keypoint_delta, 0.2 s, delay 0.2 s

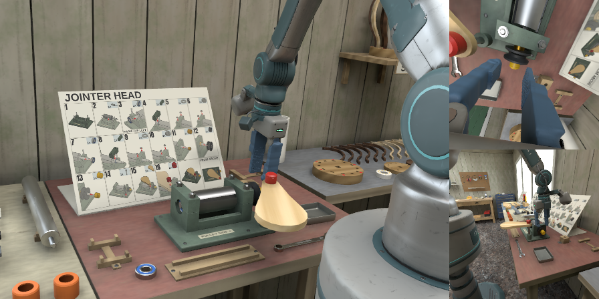R 107 364 1033, -5 99 10, -49 -11 86, 42. Base. Camera 1283, 2 30 95, 100 -8 0

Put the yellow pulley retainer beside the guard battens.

R510550508498499498498500498 B500500500
